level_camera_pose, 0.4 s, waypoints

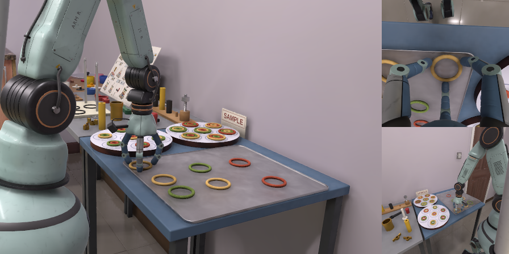R -125 401 1051, 0 100 0, -5 0 100, 65, tips 0 -38 147, 36 21 147, -36 21 146. Base. Camera 419, 1 26 96, 100 -5 0
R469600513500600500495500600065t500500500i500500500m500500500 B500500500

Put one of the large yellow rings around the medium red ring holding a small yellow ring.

R469598513500600500495500600048t500504499i495497499m505497499
